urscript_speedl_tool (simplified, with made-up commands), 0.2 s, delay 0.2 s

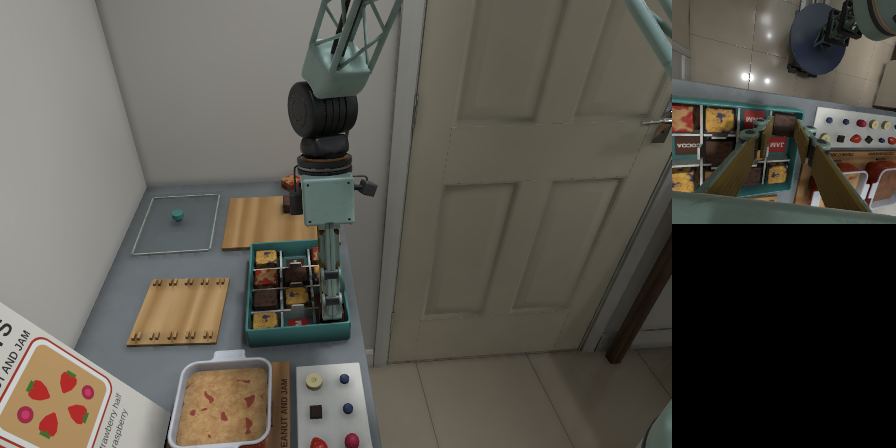R -8 612 602, 4 96 -28, 10 -28 -95, 42. Camera 677, 0 59 81, 100 0 0

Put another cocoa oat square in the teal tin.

speedl(in_tool([0.000, 0.000, 0.000, 0.00, 0.00, 0.00]), a=5)
rq_move(197)
